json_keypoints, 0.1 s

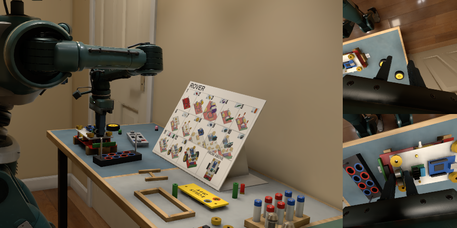R 320 65 80, 0 0 -100, -2 100 0, 21. L 285 417 214, 1 -1 -100, 46 89 0, 37. Base. Camera -215 -1393 471, 48 85 -20, 87 -48 5
{"right": {"points": [320.2, 64.8, 200.0, 320.4, 44.4, 80.0, 319.7, 85.3, 80.0]}, "left": {"points": [284.0, 418.1, 334.5, 298.4, 442.4, 214.5, 272.4, 392.0, 214.5]}, "base": [0.0, 0.0, 0.000]}

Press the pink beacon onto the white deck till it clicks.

{"right": {"points": [320.3, 65.0, 200.9, 320.5, 41.5, 81.0, 319.8, 88.3, 80.9]}, "left": {"points": [284.0, 418.1, 334.2, 298.3, 442.4, 214.2, 272.3, 392.1, 214.2]}, "base": [0.1, 0.0, 0.000]}
